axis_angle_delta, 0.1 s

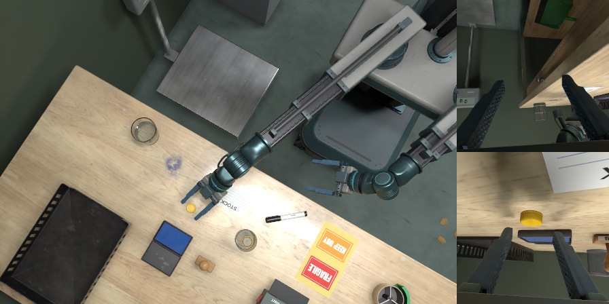R 820 -446 34, 74 -26 -62, 34 94 1, 56. L 529 -161 27, 20 -74 -65, 96 27 0, 80. Camera 797 -322 1401, -14 -8 -99, -51 86 0

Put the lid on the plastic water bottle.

right position: -0.1 -0.2 -1.1; rotation: 0.26 0.97 0.00 3.6
left position: 0.0 0.0 0.0; rotation: -0.96 -0.06 0.28 0.1
